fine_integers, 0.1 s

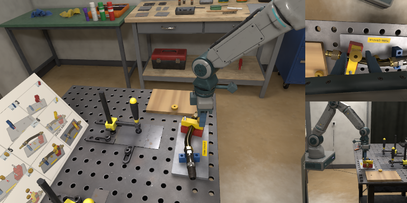R 520 -62 94, 0 0 -100, -39 92 0, 42. Base. Camera 391 491 626, 40 -67 -62, -89 -46 -8
52047,-6202,9356,-6173,30757,-2,4173,0,0,0

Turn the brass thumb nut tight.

52036,-6283,9406,-13676,28223,3,4173,0,0,-1
